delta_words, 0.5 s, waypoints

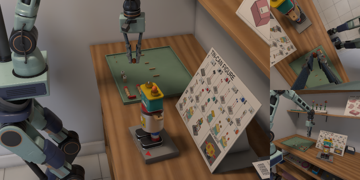R -33 769 1433, 0 100 1, -100 0 4, 16. Base. Camera 1012, -2 54 84, 100 4 0

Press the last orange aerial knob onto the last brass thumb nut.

R right 40 up 56 near 161 cw 8 close 16 B500500500
